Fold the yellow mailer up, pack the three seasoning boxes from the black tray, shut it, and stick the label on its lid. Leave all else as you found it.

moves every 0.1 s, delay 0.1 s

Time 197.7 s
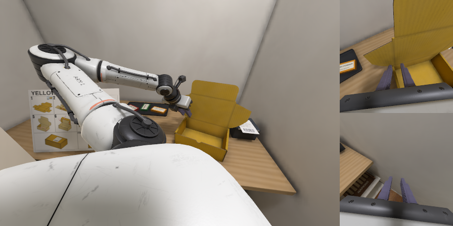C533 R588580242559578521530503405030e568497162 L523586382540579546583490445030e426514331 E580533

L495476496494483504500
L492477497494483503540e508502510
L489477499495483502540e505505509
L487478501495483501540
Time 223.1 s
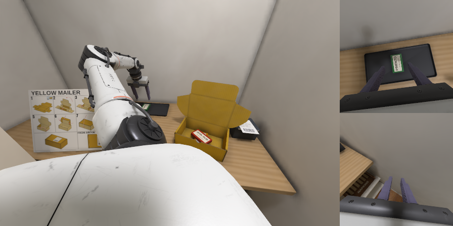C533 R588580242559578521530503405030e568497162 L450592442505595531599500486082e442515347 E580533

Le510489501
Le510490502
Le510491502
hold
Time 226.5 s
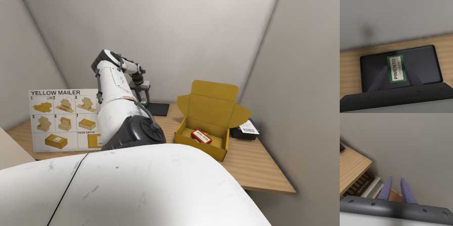C533 R588580242559578521530503405030e568497162 L451601446506595531599499485055e446520352 E580533

L536493490500510486500
L537493490499510485500e487513496
L537493489498511486500e490516498
L537492488498511487500
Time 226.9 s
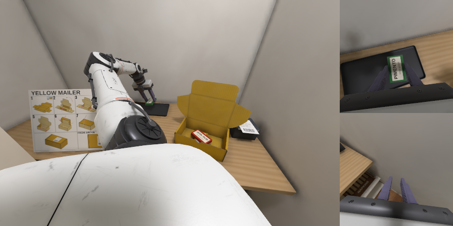C533 R588580242559578521530503405030e568497162 L468598442531591528593478469055e441523349 E580533

L538490488496511487500e500517504
L539490486494511488500e506518509
L536490484491511491500
L531489482489510496500
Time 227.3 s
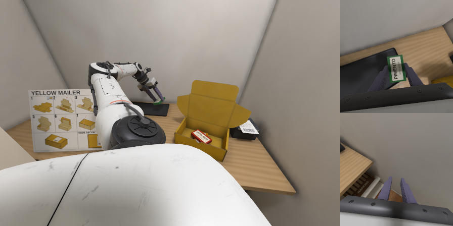C533 R588580242559578521530503405030e568497162 L484594436551585514581459457055e443530352 E580533

L520490481487507502500
L509493480486504507500
L500495480486502510500
L494496480488501512500
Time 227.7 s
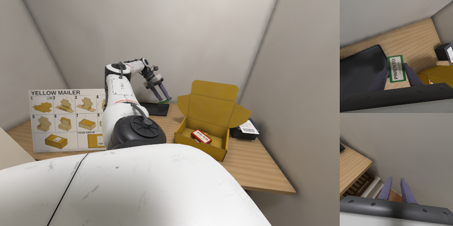C533 R588580242559578521530503405030e568497162 L492590427547588492579455459055e455530358 E580533

L491496479489500513500
L488495478490499514500
L487496476490498514500e504486499
L487496474490498514500e501486497
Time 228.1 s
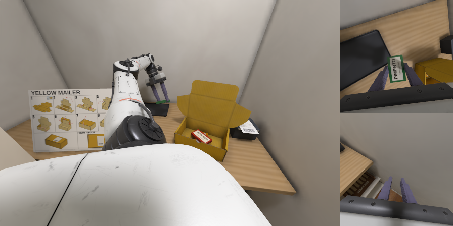C533 R588580242559578521530503405030e568497162 L487588418528593478588466466055e458525358 E580533

L486496471491498515500e496486496
L486496469492498515500e492483492
L486496463492498515500
L488495458492498515500
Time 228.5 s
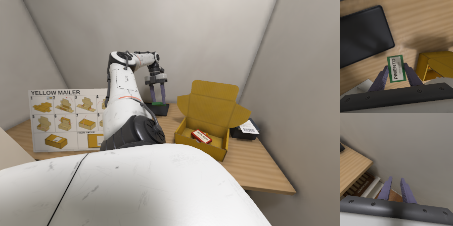C533 R588580242559578521530503405030e568497162 L481586404507594466595483473055e454517355 E580533

L491495454494498515500
L495495451495498513500
L501495449497499510500
L507496450500499508500
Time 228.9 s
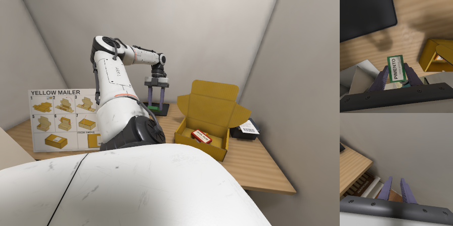C533 R588580242559578521530503405030e568497162 L478584384487590459597503476055e448507347 E580533

L515498453503500504500
L522499456505501501500
L530500461508502498500
L537501466510504495500e492495490
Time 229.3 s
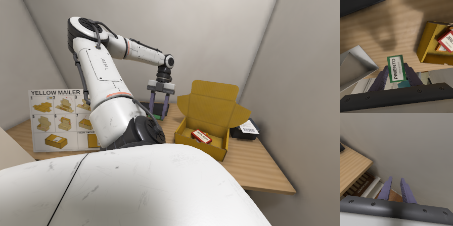C533 R588580242559578521530503405030e568497162 L485583363481592466596511475055e443499338 E580533

L543502474512505493500e491508500
L546503483513505492500e496511506
L547503490514505491500e505506509
L547503496514506490500e511503510
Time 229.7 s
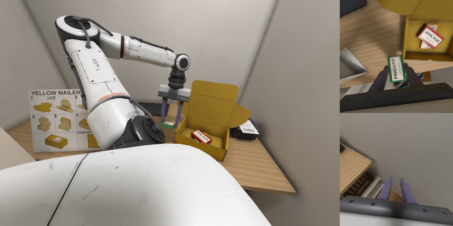C533 R588580242559578521530503405030e568497162 L503584353487598486595508470055e443501340 E580533

L545503501514506490500
L542503505513506491500
L535502507510505492500
L528502507508504494500
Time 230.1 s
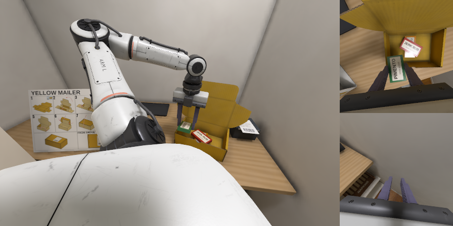C533 R588580242559578521530503405030e568497162 L522586354499600507593503463055e449502345 E580533

L525502507508504494500
L525502508508504495500
L530502511510504494500
L533504514511504493500
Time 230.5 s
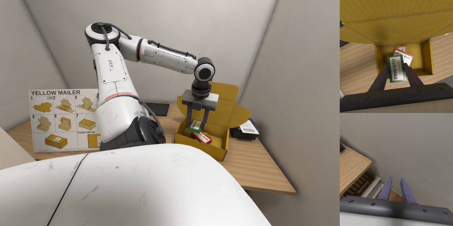C533 R588580242559578521530503405030e568497162 L533587357508598519591501458055e456504349 E580533

L522514509508503495500
L507524503
L500528501
L499527500
